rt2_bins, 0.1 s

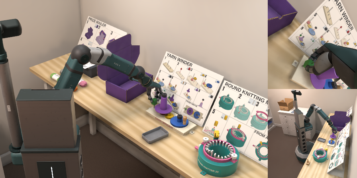R 328 -516 78, -10 -7 -99, 58 -81 0, 20, tips 16 27 124, 21 60 125, 4 63 125. Base. Camera -1578 -364 1313, 85 -2 -52, -2 -100 0

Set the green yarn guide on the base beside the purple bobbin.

0 128 128 127 128 128 128 241 128 128 128 128 128 128 128 128 128 128 128 128
